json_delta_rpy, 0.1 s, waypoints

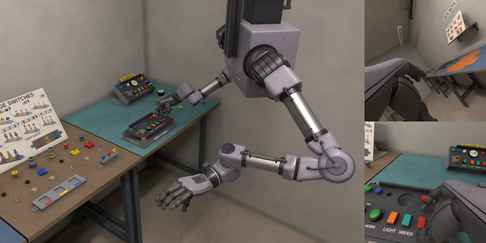R 324 -481 78, 36 32 -88, 58 -81 -5, 21, tips 15 22 124, 23 71 125, 5 43 74, -11 40 66, -27 38 59. L 378 374 228, 60 22 -77, -72 -26 -64, 96, tips 15 12 123, 26 -105 124, 5 -106 125, -16 -106 122, -40 -102 103. Base. Camera 487 1156 981, -15 -86 -49, -99 17 1

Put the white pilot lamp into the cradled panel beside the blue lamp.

{"right": {"position": {"x": 30.3, "y": -5.0, "z": 13.3}, "rotation": {"roll": -2.5, "pitch": -1.1, "yaw": 11.5}, "thumb": {"thumb_x": -0.1, "thumb_y": 0.2, "thumb_z": 0.0}, "index": {"index_x": 0.4, "index_y": 0.0, "index_z": 0.0}, "middle": {"middle_x": 0.0, "middle_y": 0.0, "middle_z": 0.1}, "ring": {"ring_x": -0.2, "ring_y": 0.3, "ring_z": -0.2}, "little": {"little_x": -0.3, "little_y": 0.2, "little_z": -0.2}}, "left": {"position": {"x": 0.2, "y": -0.4, "z": -0.1}}, "base": {"forward": -0.2, "left": 0.5, "turn_left": 0.0}}
